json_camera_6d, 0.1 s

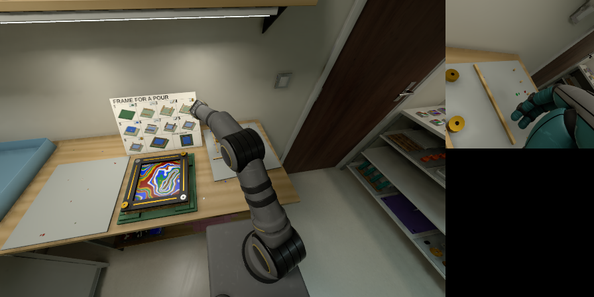R -13 -82 777, 0 66 75, 82 -43 38, 37, tips 12 15 104, 20 64 105, 6 64 105. Base. Head -9 49. Camera 653, 0 -66 -75
{"arm": {"position": [-0.013, -0.082, 0.777], "rotation": [-0.577, -0.611, 0.542, 0.817, -0.433, 0.381], "gripper": 0.037, "thumb": [0.012, 0.015, 0.104], "index": [0.020, 0.064, 0.105], "middle": [0.006, 0.064, 0.105]}, "base": [0.000, 0.000, 0.000], "head": [-0.150, 0.850]}

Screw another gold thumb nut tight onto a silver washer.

{"arm": {"position": [-0.010, -0.095, 0.799], "rotation": [-0.850, -0.399, 0.344, 0.527, -0.637, 0.563], "gripper": 0.037, "thumb": [0.013, 0.014, 0.104], "index": [0.020, 0.064, 0.105], "middle": [0.006, 0.064, 0.105]}, "base": [0.000, 0.000, 0.000], "head": [-0.149, 0.848]}
